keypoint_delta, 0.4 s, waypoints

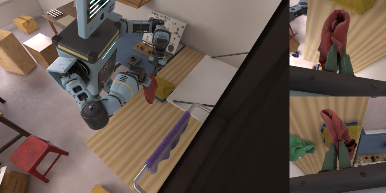R -28 796 654, 19 93 31, -87 1 50, 7. L 38 813 770, -19 92 -33, 87 0 -49, 6. Base. Camera 1854, -3 81 58, 100 4 0

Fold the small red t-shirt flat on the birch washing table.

R499500497504500499496500503 L499499498496501503505501497 B500501501
